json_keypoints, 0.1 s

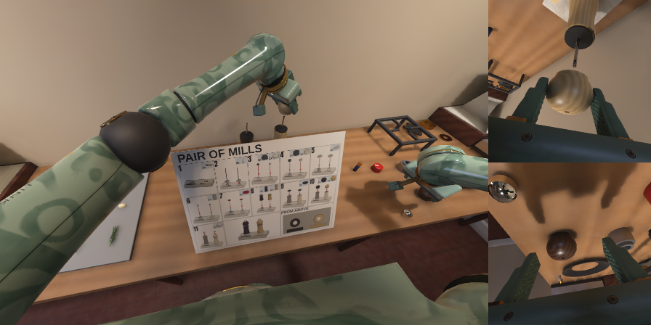R 315 -621 69, 12 -59 -80, 98 19 1, 81. L 571 -221 243, 33 -51 -80, 85 53 1, 54. Base. Head -9 51. Camera 123 -13 544, 63 -10 -77, -16 -99 0
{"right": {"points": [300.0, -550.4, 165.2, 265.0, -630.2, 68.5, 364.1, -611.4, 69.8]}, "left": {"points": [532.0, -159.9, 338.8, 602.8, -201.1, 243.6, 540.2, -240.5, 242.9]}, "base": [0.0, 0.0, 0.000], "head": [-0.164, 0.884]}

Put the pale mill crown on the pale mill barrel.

{"right": {"points": [298.2, -566.9, 155.9, 253.6, -642.0, 59.4, 354.2, -634.6, 59.8]}, "left": {"points": [532.4, -159.5, 338.7, 600.6, -202.3, 243.4, 543.1, -238.5, 242.8]}, "base": [0.1, 0.0, 0.000], "head": [-0.163, 0.884]}
